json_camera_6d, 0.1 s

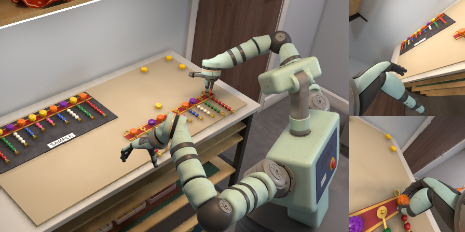R 145 -110 2103, -8 79 61, 26 -57 78, 22, tips 13 22 104, 18 57 105, 3 56 105. L -106 141 1516, -9 79 61, 97 22 -14, 81, tips 13 10 103, 18 -89 104, 3 -90 105. Base. Camera 1227, 9 -79 -61
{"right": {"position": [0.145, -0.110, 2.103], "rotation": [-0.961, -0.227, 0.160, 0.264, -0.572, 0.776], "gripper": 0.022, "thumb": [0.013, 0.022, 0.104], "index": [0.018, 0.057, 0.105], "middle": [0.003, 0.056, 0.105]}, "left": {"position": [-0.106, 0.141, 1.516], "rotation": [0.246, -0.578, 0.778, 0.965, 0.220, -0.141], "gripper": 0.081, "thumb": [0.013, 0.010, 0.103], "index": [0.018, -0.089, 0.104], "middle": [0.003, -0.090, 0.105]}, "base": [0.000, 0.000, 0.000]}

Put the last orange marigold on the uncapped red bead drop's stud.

{"right": {"position": [0.146, -0.109, 2.105], "rotation": [-0.961, -0.228, 0.159, 0.264, -0.572, 0.776], "gripper": 0.008, "thumb": [0.014, 0.032, 0.102], "index": [0.018, 0.050, 0.103], "middle": [0.003, 0.052, 0.103]}, "left": {"position": [-0.106, 0.141, 1.515], "rotation": [0.246, -0.578, 0.778, 0.965, 0.220, -0.141], "gripper": 0.081, "thumb": [0.013, 0.010, 0.103], "index": [0.018, -0.089, 0.104], "middle": [0.003, -0.090, 0.105]}, "base": [0.000, 0.000, 0.000]}
